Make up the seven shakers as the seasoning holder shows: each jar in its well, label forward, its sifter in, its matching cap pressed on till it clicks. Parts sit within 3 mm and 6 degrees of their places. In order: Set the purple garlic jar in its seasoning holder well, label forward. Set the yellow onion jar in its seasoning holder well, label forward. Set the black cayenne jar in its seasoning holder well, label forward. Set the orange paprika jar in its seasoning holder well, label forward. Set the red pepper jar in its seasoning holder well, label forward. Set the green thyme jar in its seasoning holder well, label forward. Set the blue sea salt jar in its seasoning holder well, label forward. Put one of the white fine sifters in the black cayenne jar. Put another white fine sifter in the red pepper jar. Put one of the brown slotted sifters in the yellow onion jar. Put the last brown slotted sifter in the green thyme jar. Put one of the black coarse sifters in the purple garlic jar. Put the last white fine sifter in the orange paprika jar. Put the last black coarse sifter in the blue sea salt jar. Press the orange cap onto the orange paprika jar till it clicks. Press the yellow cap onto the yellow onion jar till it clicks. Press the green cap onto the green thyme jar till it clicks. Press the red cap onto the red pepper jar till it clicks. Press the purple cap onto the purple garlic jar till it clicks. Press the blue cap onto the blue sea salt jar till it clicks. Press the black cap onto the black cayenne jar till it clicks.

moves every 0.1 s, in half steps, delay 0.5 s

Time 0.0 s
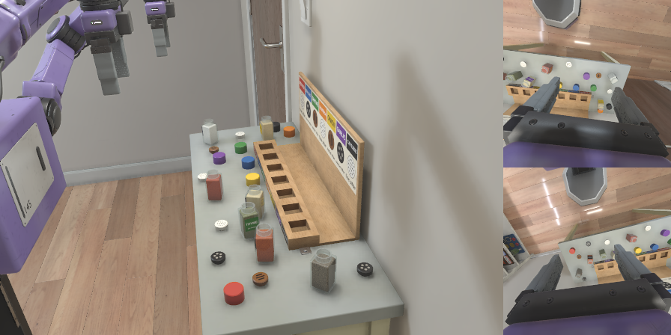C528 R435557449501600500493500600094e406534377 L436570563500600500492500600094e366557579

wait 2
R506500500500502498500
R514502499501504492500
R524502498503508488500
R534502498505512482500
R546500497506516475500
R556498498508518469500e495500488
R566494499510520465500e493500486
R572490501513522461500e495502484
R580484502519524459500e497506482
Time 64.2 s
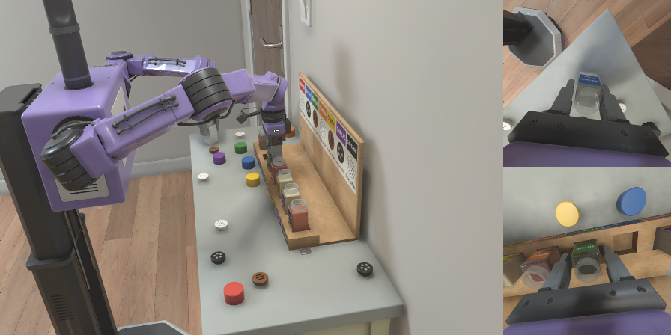C528 R508649539500600500487500599058e472570467 L456652607500600500567500574045e380598644

R459444433500494500500e484450421 L581432420500460500500
R446472410500492502500e485460399 L584444414500458500500
R436500394500492502500e484472385 L588458412500456500500
R434520390498492502489e482484387 L588468410500456498500
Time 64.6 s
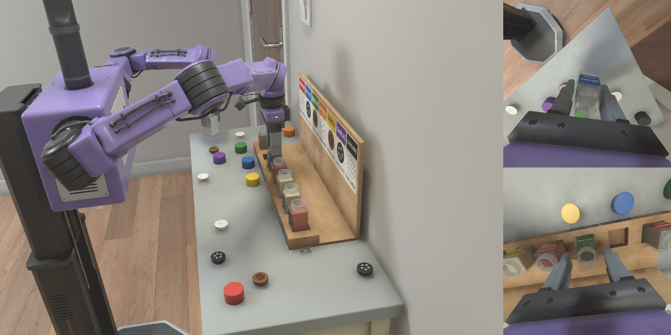C528 R508637539500600500487500599058e471565465 L459640603500600500563500578045e387594645

R434536394498492502500e480496391 L588480412500454498500e604452437
R435544396498492502500e479506395 L588492412498454498500
R437552400500492502500e475514398 L590506413498456498500
R439556400500492502500e473522402 L588518414500456498500
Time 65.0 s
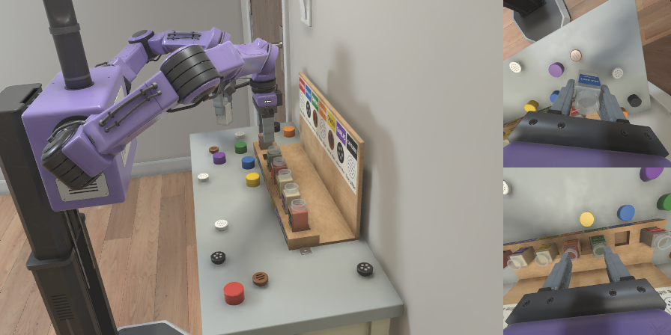C528 R502625528501600500483500599058e468556452 L473627590499600500543500590045e408580642

R439562402498492500500e471528408 L579540424500462498500
R441564404498492500500 L564558439500468498500
R444570412498492502500 L540566465498480498500
R448570421498492502500 L517560487
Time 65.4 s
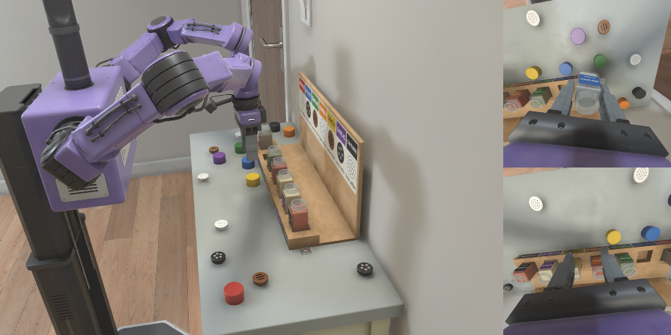C528 R490629509500600500478500598047e464554432 L489622574499600500515500599045e427570630

R460562443e480542445 L504538500
R473550464 L500518502500500498500
R487530483500498500500 L500504502
hold
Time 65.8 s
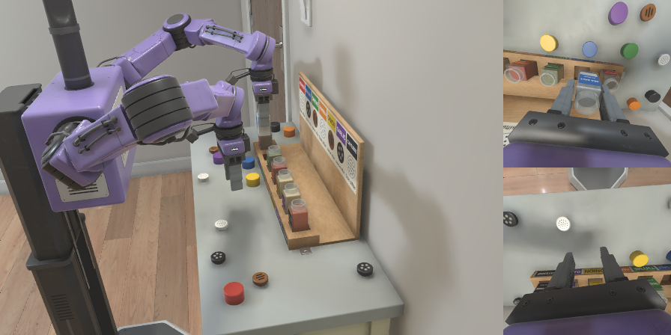C528 R479640491501600500474500596047e459558414 L503628559499600500491500600045e442568616

hold
hold
L498514502
L498530502
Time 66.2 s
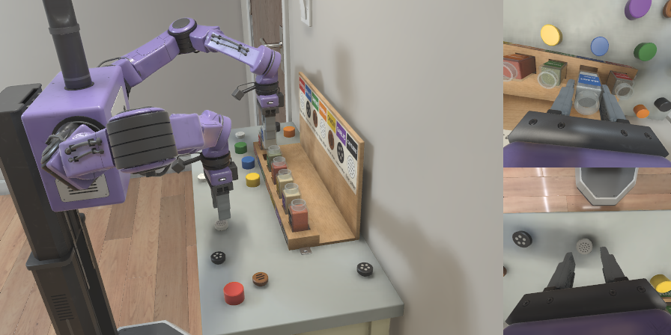C528 R472652480500600500470500595047e454566403 L505636557500600500486500599045e445570614

L500540502e506522504
L500536500e506522504
L500534500
L500532500
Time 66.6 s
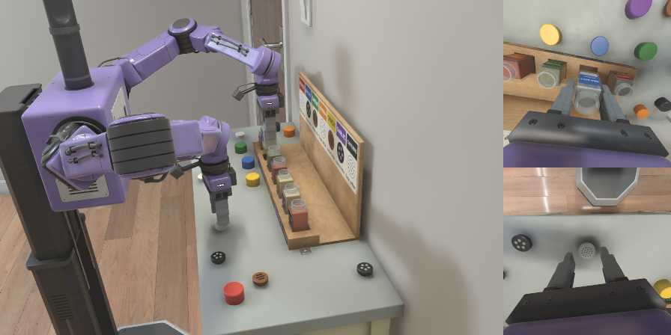C528 R471654479500600500469500595047e454567403 L506636557500600500486500599045e445570614

L500530500
R500500498 L500526500
L500516500
hold
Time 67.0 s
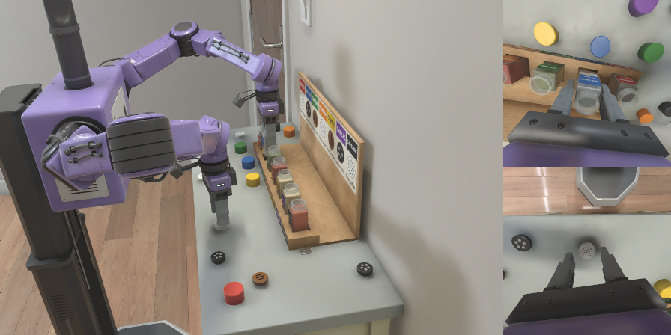C528 R471653479500600500469500595047e454567403 L506642557500600500486500599045e446573615

hold
R500516500
R500530500
R500534500
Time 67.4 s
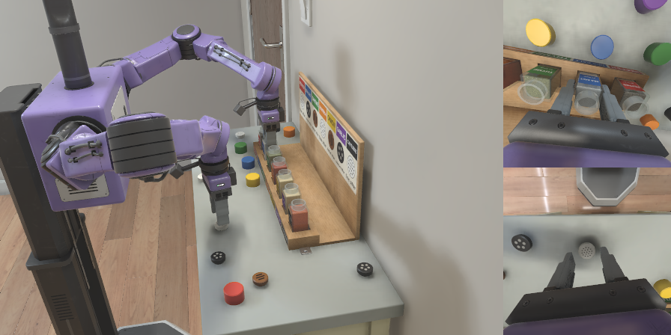C528 R471653479500600500469500595047e454567403 L506648557500600500486500599045e447576615

R500524500
R500514500
hold
hold
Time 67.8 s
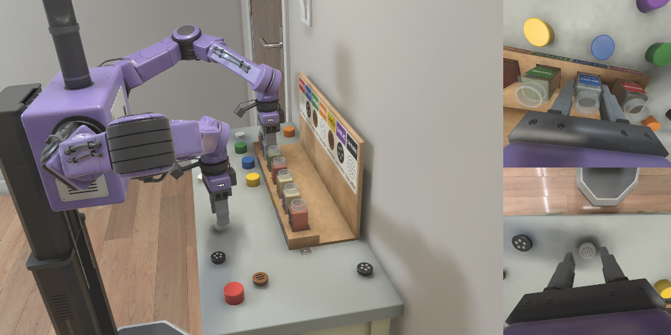C528 R471654479500600500469500595047e454567403 L506649557500600500486500599045e447576615

hold
R500500500500500500460 L498502500500500500513
R500500500500500500460
R500500502500500500461
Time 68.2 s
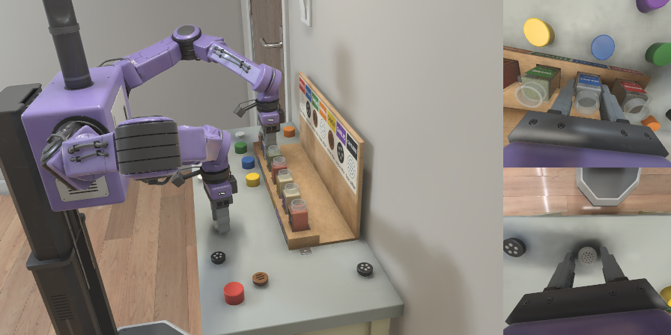C528 R471659478500600500469500595047e456569404 L506649557500600500486500599045e447576615

hold
R502490500 L500490500
R506472498 L500472500
R518446495e481486487 L500444500e492480499
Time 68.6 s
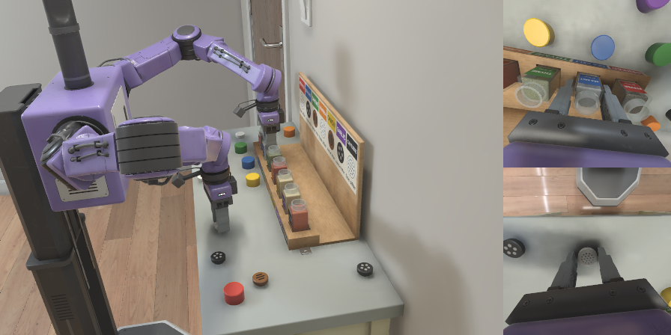C528 R471659478500600500469500595032e456569404 L505649557500600500486500599058e447576615

R537424489e475482484 L500416500e488468499
R559416484e475482486 L496402506e482462503
R577416479e481482493 L491402521500502500500e475460510
R589426476e490486501 L483422543500504500500e464472527
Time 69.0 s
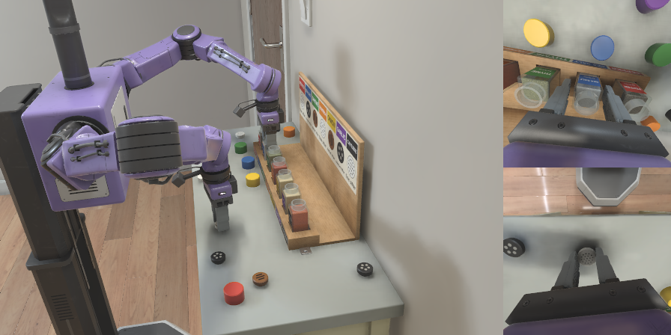C528 R471659479500600500469500595032e456568404 L505648557500600500486500599058e447576615

R596432473e498488506 L473450568500506502500e451488546
R600440473e507490514 L462480589500508502500e440506560
R604448473e515492519 L457506601500508502500e433522569
R606458472e522496525 L455526605500510500489e429534569
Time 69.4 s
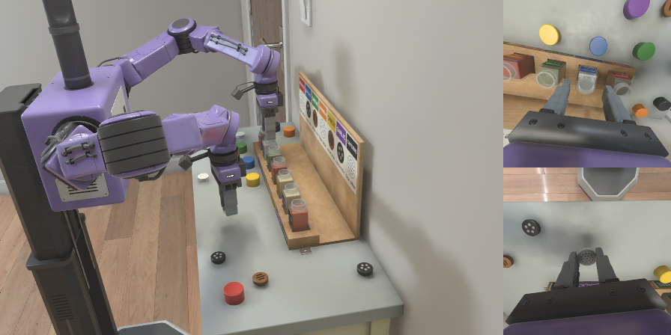C528 R479645476500600500469500595032e452565401 L505633558501600500486500599058e445571615

R608470470e526500528 L455540605502510500500e428542563
R592488473e526504526 L455550601502510502500e428546557
R567506479e523508520 L457558597500508502500e429550549
R539514489 L458562593500508502500e429550543
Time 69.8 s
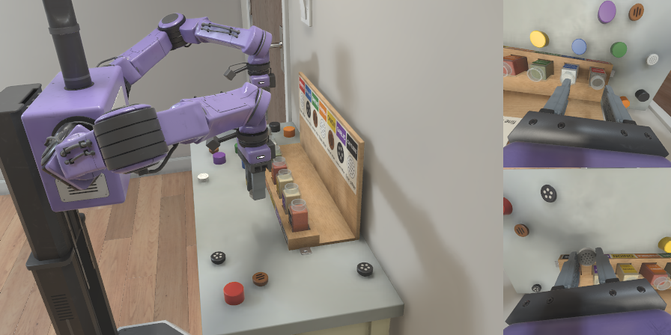C528 R497633471499600500469499595032e451563402 L500625570500600500490500600058e436568622

L458564591500508500500
R504504500 L460568587502508500500
L464570581502506500500
L472566564502506502500
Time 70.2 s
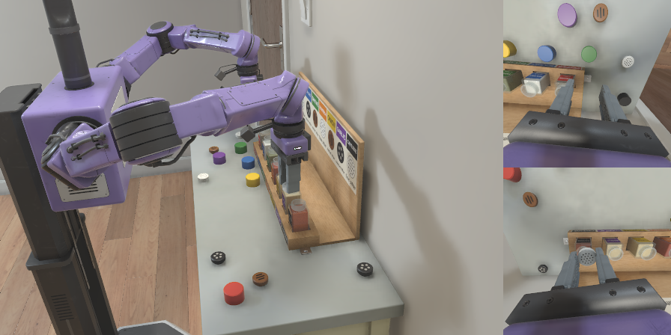C528 R515628466499600500470499595032e456563407 L492632589500600500497500600047e423575634

L481554543
L490538523
hold
R500500498 L498506502
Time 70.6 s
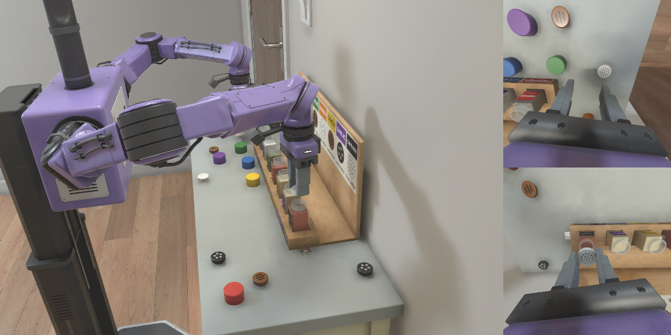C528 R518630465500600500469500595032e458564408 L485644606500600500502500600047e410584642

hold
hold
R498512500
R498522500
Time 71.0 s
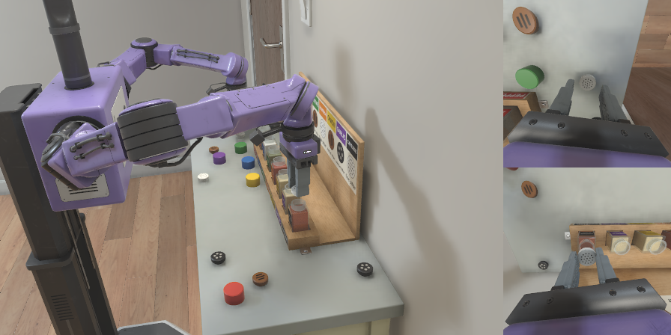C528 R518630465500600500470500595032e458564408 L481653614500600500504500600047e404588643

R498528498
R500526498
R500524498
R500522500
R498522500
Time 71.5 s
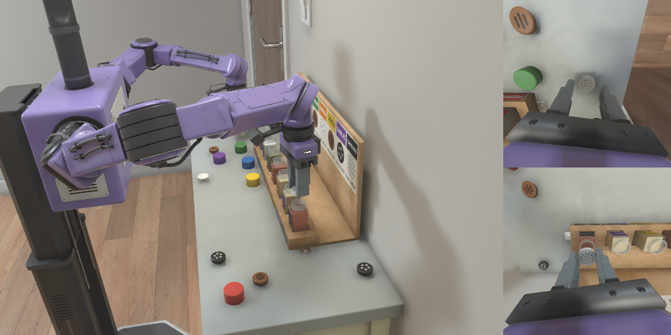C528 R518630465500600500470500595032e458564408 L481654614500600500504500600047e404588644

R498524500
R500522500
R500522500500500500500
R500514500
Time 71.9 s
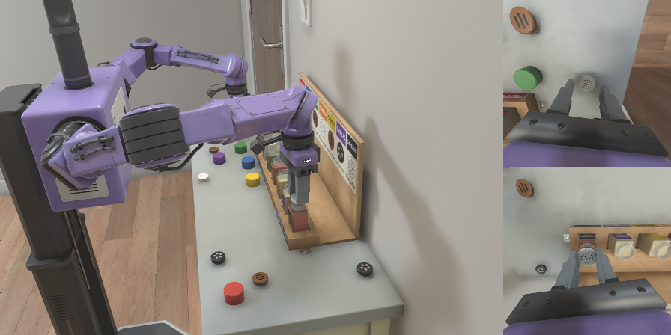C528 R518635465500600500470500595032e458566408 L481654614500600500504500600047e404588644

R500504498
R500494498e498500498
R500484498e498500498
R500482500
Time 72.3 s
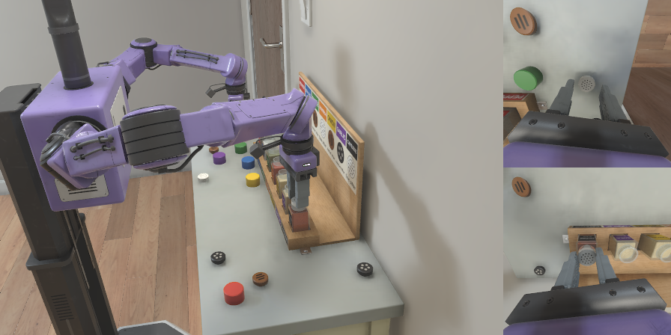C528 R518637465501600500470500595032e459566408 L481653614500600500504500600047e404588644

hold
hold
hold
hold
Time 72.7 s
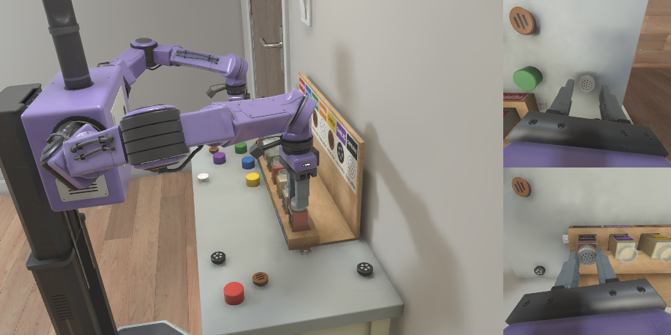C528 R518637465500600500470500595032e458566408 L481654614500600500504500600047e404588644

R500494500
R500486500
R500478500
R500476500
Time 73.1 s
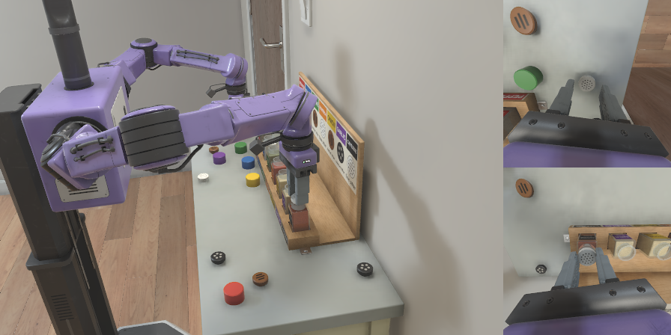C528 R518635465500600500470500595032e458566408 L481653614500600500504500600047e404588644

R500478500
R500484500
R500490498
hold
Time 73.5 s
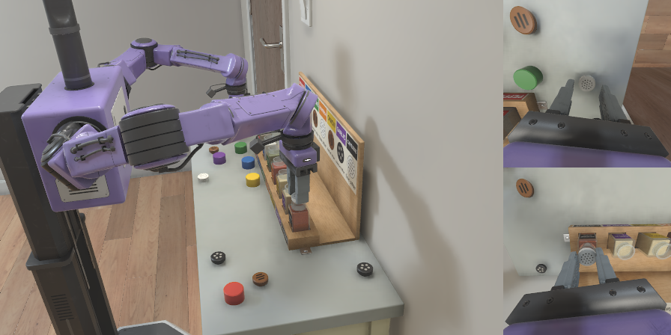C528 R518634465500600500470500595032e458566408 L481654614500600500504500600047e404588644

hold
hold
R500512502
R500524502
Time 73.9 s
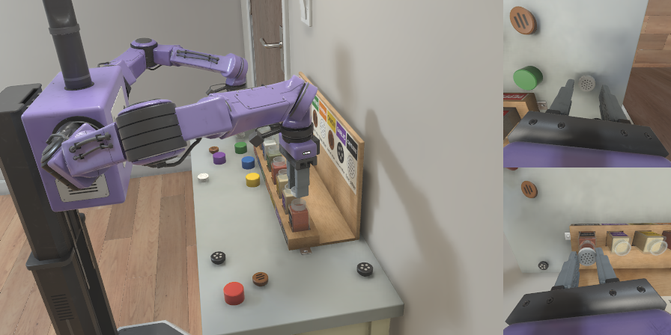C528 R518630465500600500470500595032e457564408 L481654614500600500504500600047e404588644

R500532502
R500528502
R500524500
R500522500
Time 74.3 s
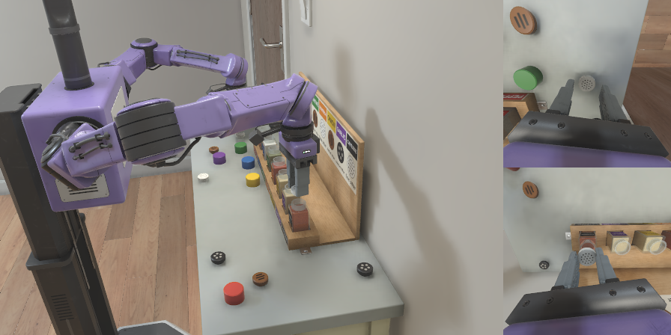C528 R518629465500600500470500595032e457564408 L481654614500600500504500600047e404588644

R500526500e506516496
R498530500
R500528500
R498530498
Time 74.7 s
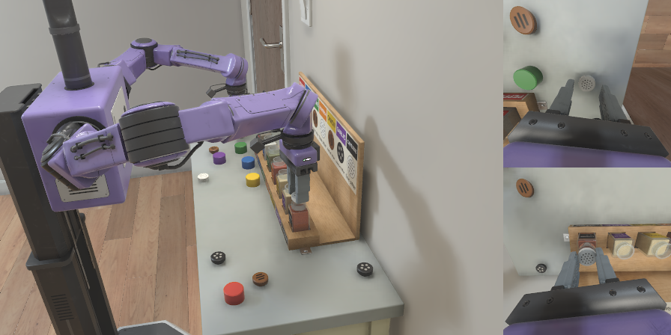C528 R518635465500600500470500595032e458565408 L481654614500600500504500600047e404588644

R500518498
R500508498
R500504498
hold
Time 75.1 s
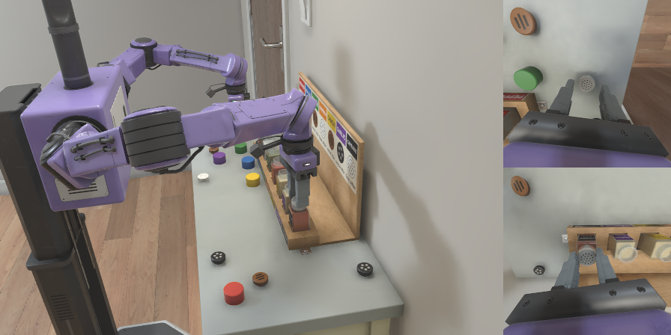C528 R518637466501600500470500595032e459567408 L481653614500600500504500600047e404588644

hold
hold
hold
R500494498
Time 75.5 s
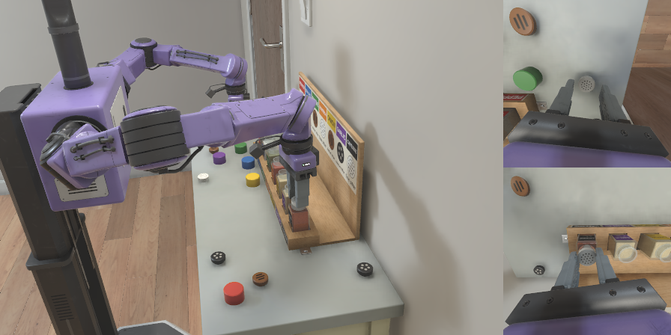C528 R518637466501600500470500595032e459567408 L481654614500600500504500600047e404588644

R500484498
R500482500
hold
hold
R500498500
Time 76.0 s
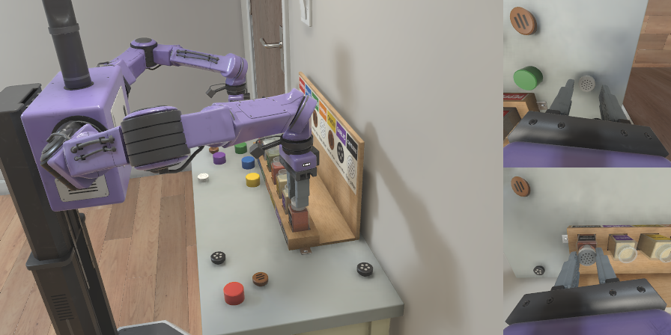C528 R518637466501600500469500595032e459567408 L481653614500600500504500600047e404588644

hold
hold
hold
R500494500
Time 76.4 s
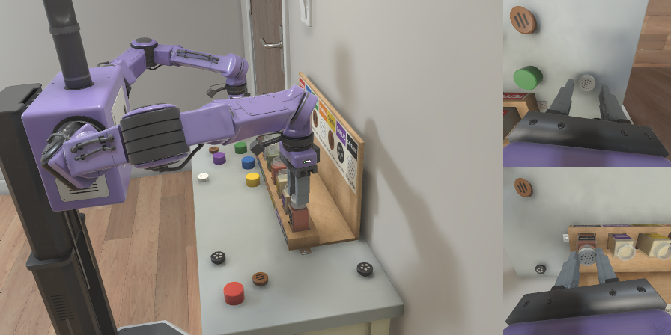C528 R518635465500600500470500595032e458566408 L481654614500600500504500600047e404588644

R500486500
R500478500
R500476500
R500478500
R500484500
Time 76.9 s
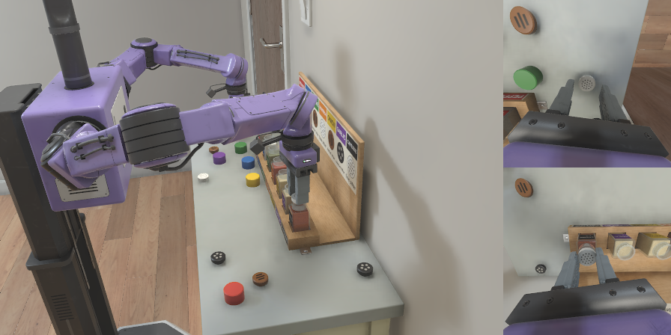C528 R518635465500600500470500595032e458565408 L481654614500600500504500600047e404588644

R500490500
hold
hold
hold
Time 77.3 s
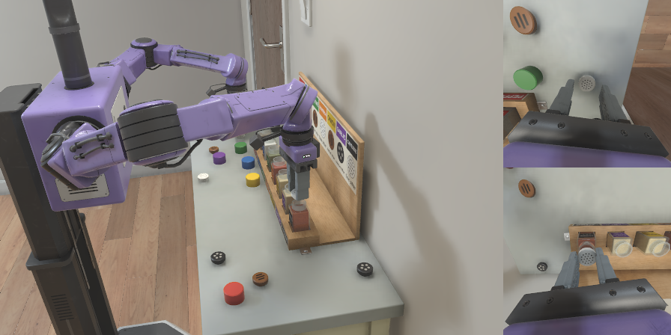C528 R518632465500600500470500595032e458564408 L481654614500600500504500600047e404588644

R500512498e504512498
R502524498
R502532498
R502528500
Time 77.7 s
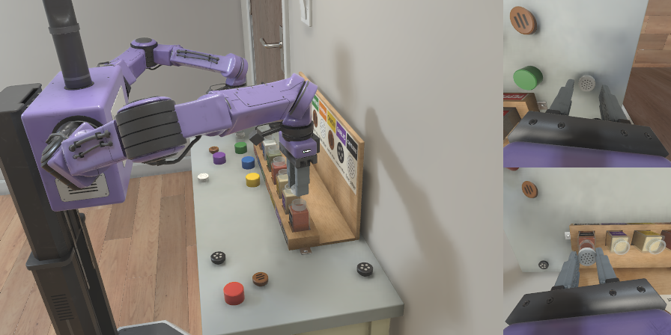C528 R518629465500600500470500595032e457563409 L481654614500600500504500600047e404588644

R500526500
R500522500
R498522500
R498522500
R500522500
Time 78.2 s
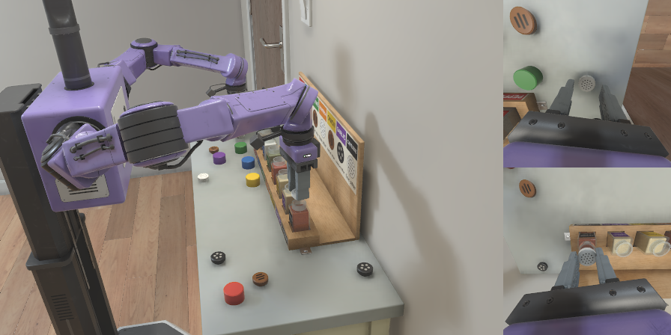C528 R518633465500600500470500595032e458565408 L481654614500600500504500600047e404588644

R500522498
R500514498
R500506498
hold
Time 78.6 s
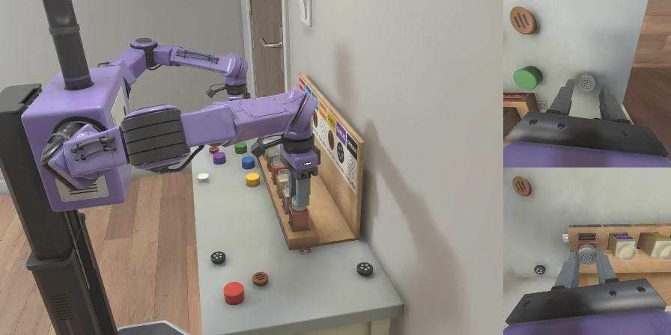C528 R518637465500600500470500595032e459566408 L481653614500600500504500600047e404588644

R500504498
hold
hold
hold
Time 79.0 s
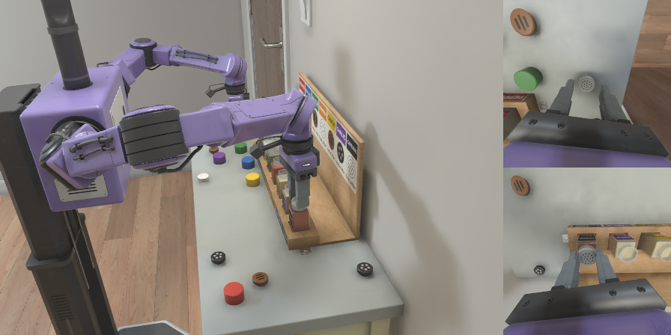C528 R518637465501600500470500595032e459567408 L481653614500600500504500600047e404588644

L502516500
L502530500
L502534498
L502526500500500498500
hold
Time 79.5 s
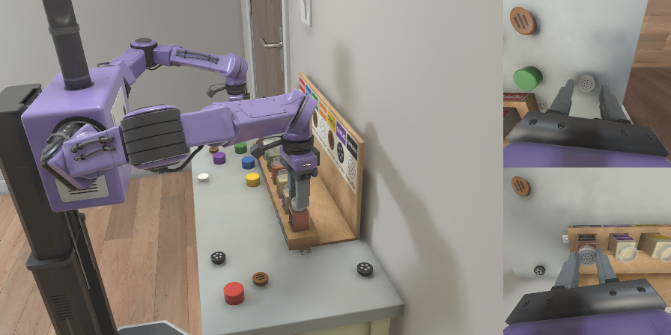C528 R518637465501600500470500595032e459566408 L481654614500600500504500600047e404588644

L500506500
hold
hold
R500504500500500502515 L500500500500500500460
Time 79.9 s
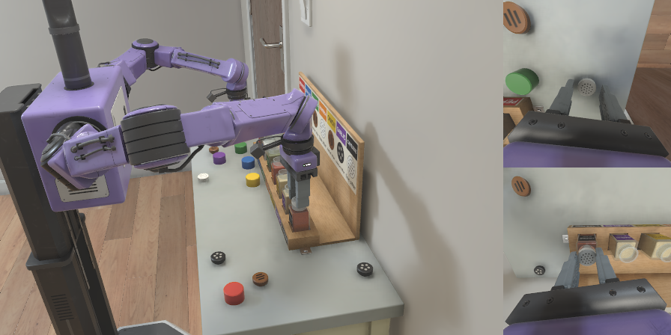C528 R518637465500600500470500595032e459566408 L481658614500600500504500600047e404589643

L500500500500500500460
L500500500500500500468
R500500500
R500488500 L500492498
R500468500e496496496 L502474496
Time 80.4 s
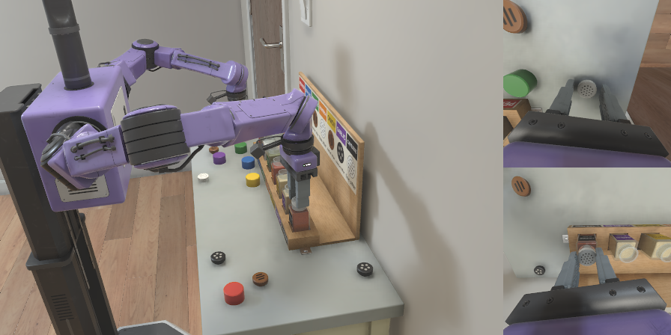C528 R518637465500600500470500595032e459566408 L481659614500600500504500600047e404589643

R496450494 L509450485
R487444481 L516428471
R473458458 L525418454
R455484431 L534416439e553468482
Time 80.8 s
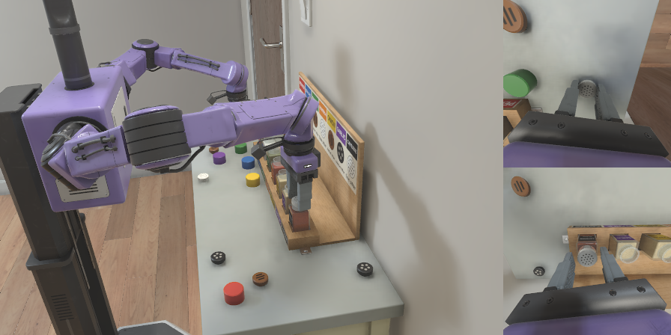C528 R518638465500600500470500595047e459566408 L481659614500600500504500600031e404589644

R442514410 L541422427
R437538400 L546430419
R437554400 L548438414
R437564404 L550446412
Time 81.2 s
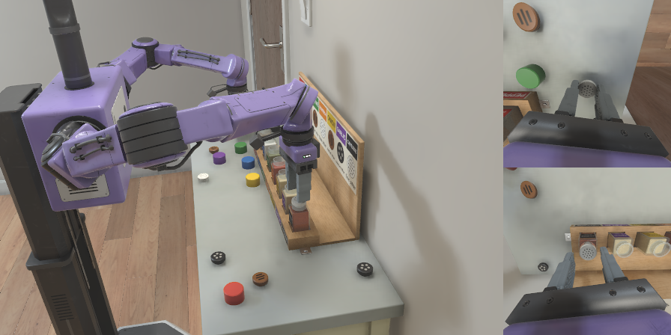C528 R518630464500600500470500595047e457565407 L483652612501600500504500600031e405587643

R440574414 L550456410
R446584422 L550468412e570470447
R458582439 L543486425e561486454
R473570460 L532504446
